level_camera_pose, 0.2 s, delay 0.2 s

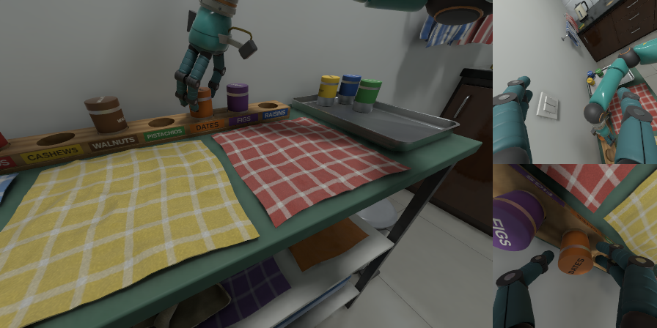R -94 103 410, -31 94 13, -37 1 -93, 63, tips 0 -41 145, 12 39 146, -12 39 147. L -18 -323 310, 67 43 61, 27 62 -74, 126, tips 0 75 145, 12 -74 147, -12 -74 147. Base. Head -26 34. Camera 176, 0 55 83, 100 0 0
R477526352469594513463501407063t500500500i500500500m500500500 L495419328567543561527562426126t500500500i500500500m500500500 B500500500 E500500

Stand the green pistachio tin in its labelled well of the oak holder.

R477520352469594513463501407064t500499500i500501500m500501500
